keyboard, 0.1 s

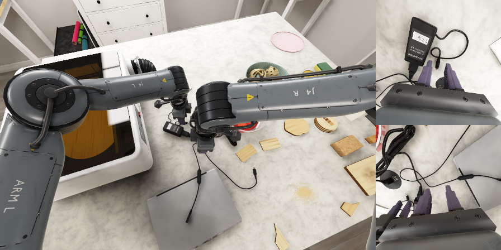R 54 524 179, 0 100 -1, -1 -1 -100, 36. L -23 613 342, 10 100 -2, 16 0 99, 31. Base. Camera 655, 0 89 45, 100 0 0

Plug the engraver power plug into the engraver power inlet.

L> d1 f8 x12
